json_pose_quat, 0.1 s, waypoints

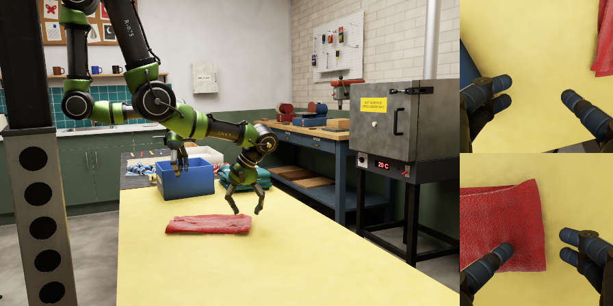R 447 -226 863, 7 0 -100, 78 -62 5, 48, tips 0 -33 145, 12 32 146, -12 32 146. L 348 72 952, 10 -2 -99, -63 -78 -4, 52, tips 0 35 146, 12 -34 147, -12 -34 147. Base. Camera -111 -1113 1227, 49 86 -17, 86 -50 -4
{"right": {"position": [0.447, -0.226, 0.863], "rotation": [0.015, 0.900, 0.435, 0.031], "gripper": 0.048, "thumb": [0.000, -0.033, 0.145], "index": [0.012, 0.032, 0.146], "middle": [-0.012, 0.032, 0.146]}, "left": {"position": [0.348, 0.072, 0.952], "rotation": [0.005, -0.941, 0.335, -0.051], "gripper": 0.052, "thumb": [0.000, 0.035, 0.146], "index": [0.012, -0.034, 0.147], "middle": [-0.012, -0.034, 0.147]}, "base": [0.000, 0.000, 0.000]}

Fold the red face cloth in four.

{"right": {"position": [0.447, -0.227, 0.844], "rotation": [-0.009, 0.897, 0.441, 0.010], "index": [0.012, 0.032, 0.147]}, "left": {"rotation": [0.002, -0.941, 0.335, -0.048], "index": [0.012, -0.034, 0.146], "middle": [-0.012, -0.034, 0.146]}, "base": [0.001, 0.000, 0.000]}
